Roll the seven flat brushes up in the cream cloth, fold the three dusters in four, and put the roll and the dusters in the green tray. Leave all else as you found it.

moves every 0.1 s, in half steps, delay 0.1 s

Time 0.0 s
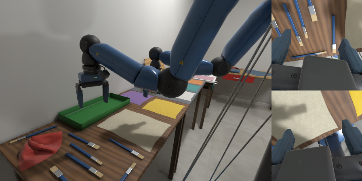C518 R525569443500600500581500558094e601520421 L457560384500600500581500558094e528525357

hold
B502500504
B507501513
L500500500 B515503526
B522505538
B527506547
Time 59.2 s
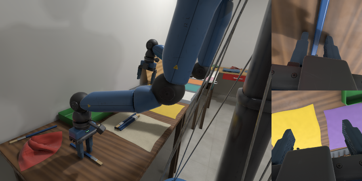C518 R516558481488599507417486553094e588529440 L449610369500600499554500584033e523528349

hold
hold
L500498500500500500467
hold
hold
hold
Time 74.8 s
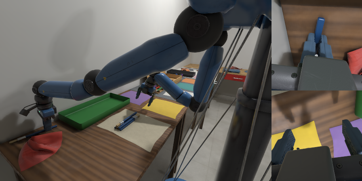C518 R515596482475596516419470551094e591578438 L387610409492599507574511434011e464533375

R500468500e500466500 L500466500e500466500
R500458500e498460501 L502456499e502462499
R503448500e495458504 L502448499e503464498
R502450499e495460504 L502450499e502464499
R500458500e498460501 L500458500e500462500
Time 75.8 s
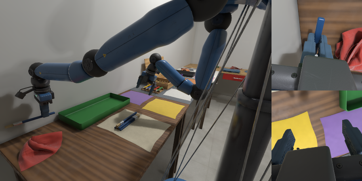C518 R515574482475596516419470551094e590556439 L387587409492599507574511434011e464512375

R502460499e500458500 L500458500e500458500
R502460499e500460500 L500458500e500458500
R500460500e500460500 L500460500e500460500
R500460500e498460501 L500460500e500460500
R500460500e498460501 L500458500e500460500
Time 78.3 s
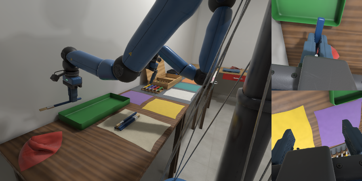C518 R515555482475596516419470551094e591537438 L425573421494600504578507438011e496522374

L587512530
L582514526500498497500
L581516525499496498500
L580516527499496498500
L584518529499498496500
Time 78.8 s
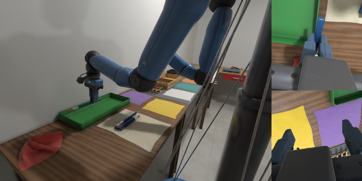C518 R515555482475596516419470551094e591537438 L448577428495600503580505441011e510529372

L588522531499498496500
L593526531499496498500
L593526531499496498500
L590528530
L587528530500498497500
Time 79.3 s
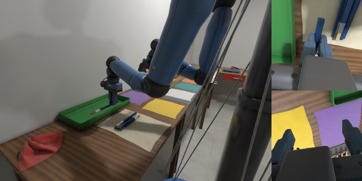C518 R515555482475596516419470551094e591537438 L473583437497600501582503443011e521532370

L583528528
L576528525500498497500
L566526521499496496500
L555526517
L540522513
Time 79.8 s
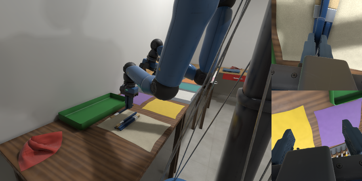C518 R515555482475596516419470551094e591537438 L494591443500600501584501445011e526533370

L527522510499498498500
L515520506
L507518502
L504516502
L503516500
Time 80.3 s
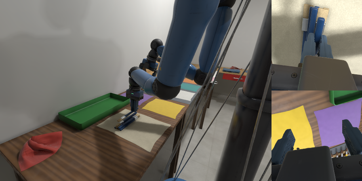C518 R515555482475596516419470551094e591537438 L500596445500600500584500446011e527533370

L503514500
L503514500
L501510502
L501506502
hold
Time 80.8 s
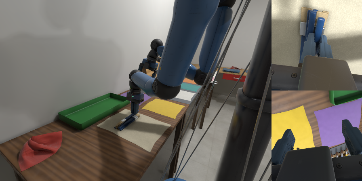C518 R515555482475596516419470551094e591537438 L500601446500600500584500446011e527533371

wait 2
L499500498500500500510
L500500500500500500507
hold
L500498500
hold
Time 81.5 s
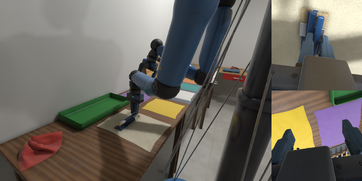C518 R515555482475596516419470551094e591537438 L500601446500600500584500446018e527533371

hold
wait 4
R499504498499500498493 L502490499
R496512498496500495486 L502480499
R492522499496500495500 L500476500
R486530498498500494480 L497474500500500500506
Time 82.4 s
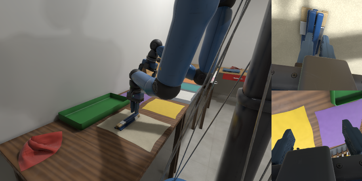C518 R514557482477596514419473552094e590537439 L500598446500600500584500446018e527533370

R483536498497502492500 L488478494
R482542496495502494487 L476486488500500500511
R479546496495500494500 L458490481
R479546496495500494493 L444490475500500500506
R478544494495500494500 L433492470
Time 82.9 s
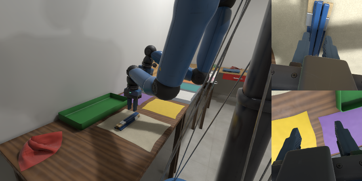C518 R509569481484598511418480553061e586536440 L493593443500600500584500446034e525533369

R480542493495500494497 L430492470500500500505
R476540491496500495500 L435494473
R474540485498500494496 L440498477
R467542480497500492500 L448502481
R462542473495500494497 L455508483
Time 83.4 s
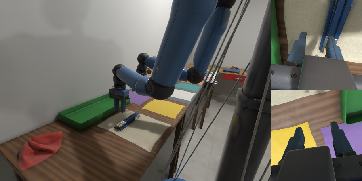C518 R502581478490599507417488554053e579535443 L476592435501600501584500446040e520532369

R458542471495500494500 L458516484
R459544468496500495497 L461524484
R458542467496500495500 L463528487
R459540468496500495496 L468528491
R464538472496500495500 L477526492
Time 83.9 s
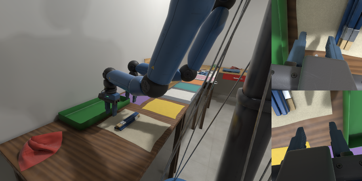C518 R492592470496600504416494554047e571533444 L465597432501600500584500446040e516531370

R469536476496500495497 L484522495
R477532482496500495500 L490520497
R485528486 L497518500
R491524492497500500500 L500516500
R495522496 L500516500
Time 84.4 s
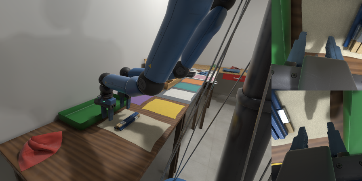C518 R484602465500600501416500554040e561530445 L461604431501600500584500446040e513530372

R496520498 L497516500
R497522500 L497516500
R497518500 L498514501
R497514500 L498510501
R499510498 L500506500
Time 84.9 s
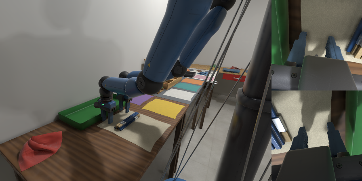C518 R483608464500600500416500555040e558528445 L461608431500600500584500446040e512529373

R499508498 L502504499
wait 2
L500500500
hold
L500500500
R501504502 L500504500
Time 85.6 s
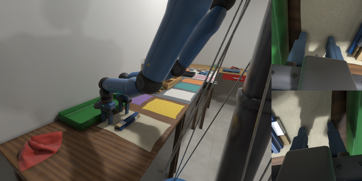C518 R483609464500600500416500555040e557528445 L461610431500600500584500446040e512529373

R501510502 L500508500
R500510500 L500508500
R502510499 L502508499
hold
R500508500 L502506499
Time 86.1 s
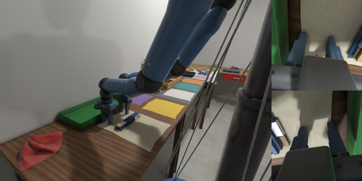C518 R483610464500600500416500555040e556528446 L461610431500600501584501446040e511529373

hold
R502506499500500500494 L502506499499500498494
hold
hold
hold
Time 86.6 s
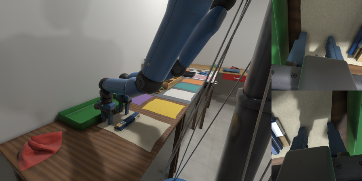C518 R483610464500600500416500555038e557528445 L461610431500600500584500446040e511529373

R500506500
hold
R500506500499500498495 L502506499500500500495
hold
R502506499500500500495 L502506499499500498495
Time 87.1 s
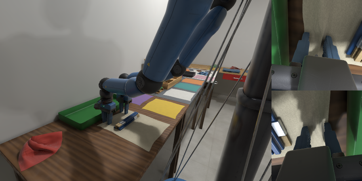C518 R483610464500600500416500555029e556528446 L461610431500600501584501446029e512529373

hold
R502506499499500498495 L500506497499500498495
hold
R503508500500500500494 L502506499500500500494
hold
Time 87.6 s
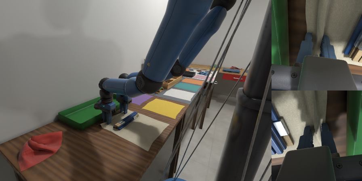C518 R482610464500600500416500555014e557528446 L461610431500600501584500446014e512529373

R503506500499500498496 L502506499499500498496
hold
R500508500500500500497 L500504497499500498497
hold
L502506499
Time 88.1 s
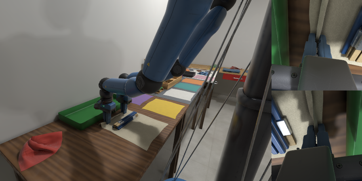C518 R482610464500600500416500555008e557528446 L461610431500600500584500446008e511529373

R503506500
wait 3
R502508499
L500504497
hold
L500506500
R503506500
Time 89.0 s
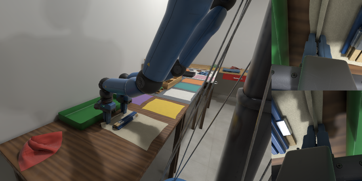C518 R482610464499600500416499555008e557528446 L461610431500600500584500446008e511529373

hold
L502504499
R502508499
hold
hold
L500506500
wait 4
L502504499
hold
L500506500
R503506500
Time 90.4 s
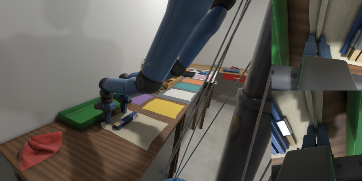C518 R482610464499600500416499555008e557528446 L461610431500600500584500446008e511529374

hold
R502508499
hold
hold
hold
hold
hold
L500504500
hold
hold
L500506500
hold
hold
hold
hold
L502504499
hold
L500506500
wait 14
R503506500500500500500 L502502499501500502500
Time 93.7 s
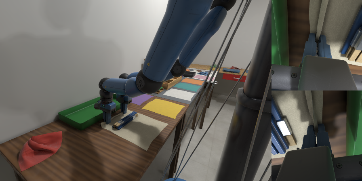C518 R482610464499600500416499555008e557528445 L461610431500600500584500446008e511529374

R503500500502498503500 L502498499504500505500
R503494498504498505500 L503492498503500508500
R505486496505500506500 L503484498503500508500
R506480498506500508500 L505480496504500509500
R505478496506500508500 L506478495506500508500
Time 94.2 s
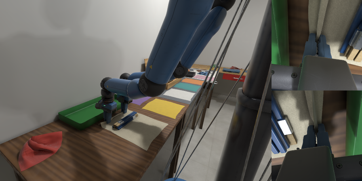C518 R483608464495600503416494554008e562531444 L461608430495600503584506446007e516531369

R506480495506500508500 L508480494506500508500
R506482495504500509500 L506482495504500509500
R508486497506500511500 L506486495506500511500
R508488497508500511500 L508488494507500512500
R508488494508500511500 L510488493508500514500
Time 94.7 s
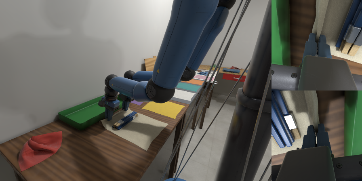C518 R485604463487599508417485553008e569533441 L463603429487599508583516447007e521534363

R511486492508500514500 L511486494510500513500
R514488492508500514500 L511488492510500513500
R514490492508500514500 L511490492508500514500
R512492493510500513500 L514492492508500514500
R512494493510500513500 L512494493508500514500
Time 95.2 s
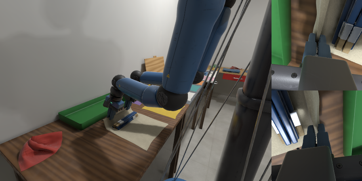C518 R488600461475596516420470552008e581536438 L466600427474595516580530448007e529536355

R511496492509500516500 L511496492509500516500
R511496492509500516500 L511496492509500516500
R512496493509498516500 L514496492511500514500
R514496492509498516500 L512496493511500514500
R514498492509500516500 L511498492510500517500
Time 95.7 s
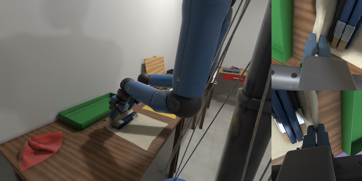C518 R491599459462589524425455548008e592537436 L469598425462589524575546452007e537537345

R512498493511502514500 L513498490510500517500
R511498492511500514500 L511498492509500516500
R511498492509500516500 L510498493509500516500
R512498493509500516500 L512498493510500513500
R512498493509500516500 L514498492510500513500
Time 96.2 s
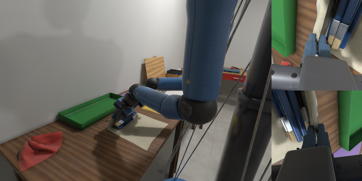C518 R494598456450580532432440543008e602536436 L472598423449579532567561457007e542536336

R512500493508500514500 L511498492508500514500
R512500493510500513500 L511500492508500514500
R512502493510500513500 L511502492508500514500
R511502492508500514500 L511502492508500514500
R511502494508500514500 L511502492510500513500
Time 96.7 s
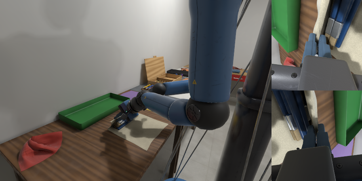C518 R498598454440570539441428537007e610536437 L476598421439569538558572462007e544535329

R509500496507500512500 L508502494508500511500
R506500495507500510500 L506500498506500511500
R503500498506500508500 L503500498504500509500
L502500499504500505500
hold
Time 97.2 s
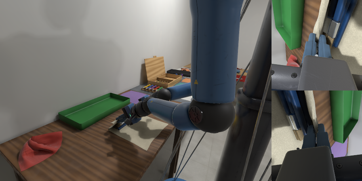C518 R500598453433560543449420532007e613535439 L478598420432560543550580467007e544534325

hold
hold
hold
R502498499501500502500 L502498499501500502500
R503496498502500503507 L503498498501500502507
R505496496502500503500 L505498496501500502500
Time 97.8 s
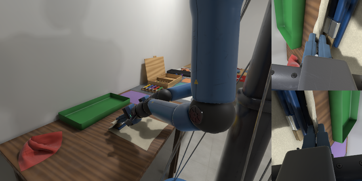C518 R500598453432559544450419531007e613535439 L478598419432558544549581468007e544534324

R506496498501500504512 L508496497501500502512
R508496497 L508496497501500502500
R508498494500500500510 L506496495501500502505
R508498494 L508498494
R508496494 L511498494
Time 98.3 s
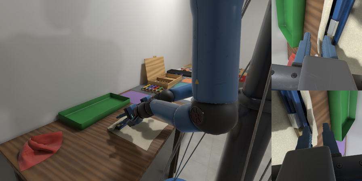C518 R502597451431557544452418531024e615534440 L480597418431557544548582469024e544533322

R512498493 L512498493499500498500
R514500492499500498505 L511498492499500498505
R516500491498500497500 L513498490499500498500
R516498491 L516500491498500497500
R514498489498500497500 L517500490
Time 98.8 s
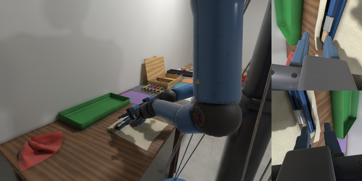C518 R506597449432559544451419532029e618534442 L484597416432559543550581468029e544532319

R514498489498500497505 L516498491498500497505
R514498492498500497500 L514498492
R511498494496500495506 L510498493496500495506
R508498494496500491500 L508496494494500489500
R508494494492500486507 L508494494492500486507
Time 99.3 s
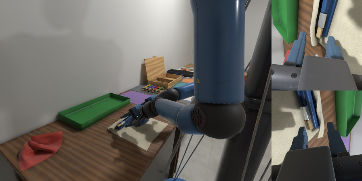C518 R509597447434562542447422534040e620533443 L487596414434562542552578466040e543532316

R506490495490500483500 L508490494491500484500
R508486497488500481506 L508488497488500481506
R508484497487500480500 L506484495487500480500
R506482495487500480507 L506482495487500480507
R506482495487500480500 L508484497486500478500
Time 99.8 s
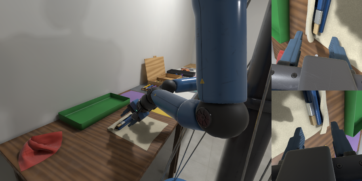C518 R511593446446577535435436541059e620533441 L489593412446577535565564459060e545532317

R505484496487500480505 L506484498486500478505
R500484500486500478500 L500482500486500478500
R494484505485502476505 L492484503485500476505
R486484508485502474500 L486484511484500475500
R481482512484500472505 L481482512484500475505
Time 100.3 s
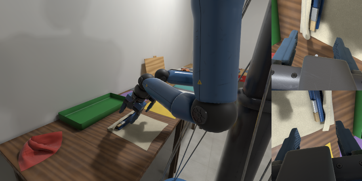C518 R511589446464590523424457549070e613535438 L489589412464591523576543451070e546534325

R478482514484500475500 L478482514484500475500
R480484513485500476505 L480484513484500475505
R484488509486500478500 L484488509486500478500
R490492507490500483500 L489492506488500484500
R497494502494500489500 L495494504493500490500
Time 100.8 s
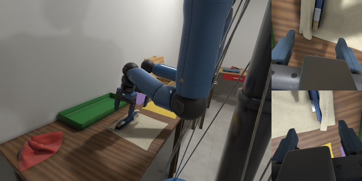C518 R506585449485598509417483553080e595537436 L484585415486599510583517447080e538537343

R500498500
R502500499500500500500
hold
R500500500500500500493 L502502499500500500493
R498504501499500498500 L500506500
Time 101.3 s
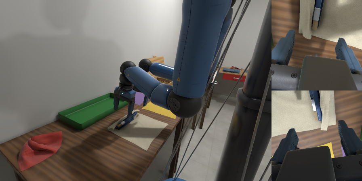C518 R506584449488599508417486553080e591537436 L484584416489599508583514446080e536537346

R497508500498500497487 L498510504499498498486
R494516499498500497500 L496514505496498495500
R492520499496500495480 L498520507496500495480
R489524498496500495500 L497526510496500495500
R489528498496500495493 L497528510495500494494
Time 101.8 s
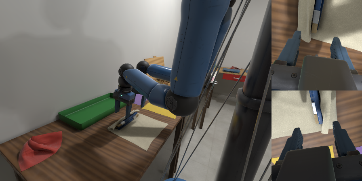C518 R504588449492600505416490554060e588537437 L484588417492600505584510446059e534537348

R489530498495500494500 L497528510495500494500
R489528498495500494494 L496528511496500495493
R490526497496500495500 L497526510496500495500
R492522499496500495493 L498522507496500495494
R494516499 L498516504498500497500
